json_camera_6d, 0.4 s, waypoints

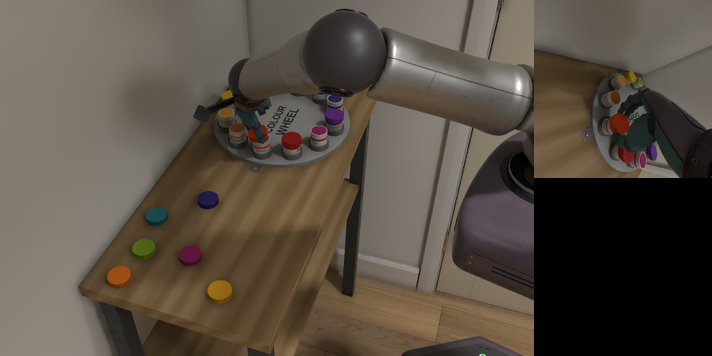R -22 -99 1279, 30 64 71, -36 -61 71, 35, tips 15 22 124, 24 71 125, 6 71 125, -10 43 56, -22 42 51. Base. Camera 848, -4 -75 -66
{"arm": {"position": [-0.022, -0.099, 1.279], "rotation": [-0.885, 0.463, -0.049, -0.358, -0.611, 0.706], "gripper": 0.035, "thumb": [0.015, 0.022, 0.124], "index": [0.024, 0.071, 0.125], "middle": [0.006, 0.071, 0.125], "ring": [-0.010, 0.043, 0.056], "little": [-0.022, 0.042, 0.051]}, "base": [0.000, 0.000, 0.000]}

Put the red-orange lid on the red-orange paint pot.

{"arm": {"position": [-0.021, -0.096, 1.285], "rotation": [-0.885, 0.462, -0.054, -0.360, -0.606, 0.709], "gripper": 0.020, "thumb": [0.016, 0.038, 0.120], "index": [0.023, 0.063, 0.123], "middle": [0.006, 0.063, 0.122], "ring": [-0.010, 0.043, 0.056], "little": [-0.022, 0.042, 0.051]}, "base": [0.000, 0.000, 0.000]}
